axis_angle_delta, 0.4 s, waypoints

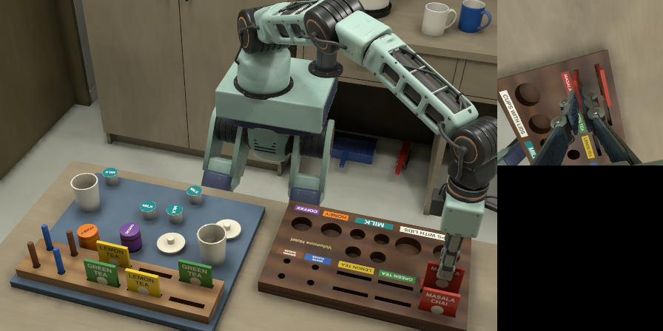R 497 477 106, 0 1 -100, 100 -1 0, 6. Base. Camera 1372 365 965, -76 -23 -61, -29 96 0

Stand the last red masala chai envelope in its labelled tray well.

position: 0.0 -0.1 -0.9; rotation: 0.21 -0.82 0.53 0.4; gripper: 0.7
base: -0.1 0.0 0.0
